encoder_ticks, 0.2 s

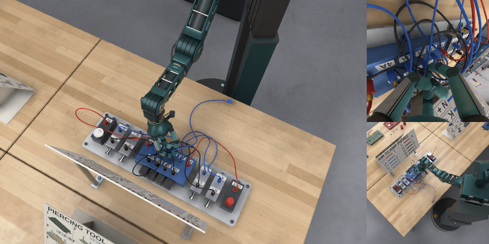R joints -60 40 57 3 -95 -59, 279 537 93, -34 60 -73, -36 63 69, 17, tips 0 29 104, 9 5 153, -9 5 152. Torso joints 736. Base. Camera 272 968 1233, -4 -44 -90, -100 4 2
1361,2502,2699,2081,964,1375,17,0,29,104,9,5,153,-9,5,152,736,0,0,2048

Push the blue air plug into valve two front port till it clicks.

1360,2492,2706,2080,964,1376,2,0,29,104,-1,0,147,4,-2,144,736,0,0,2048
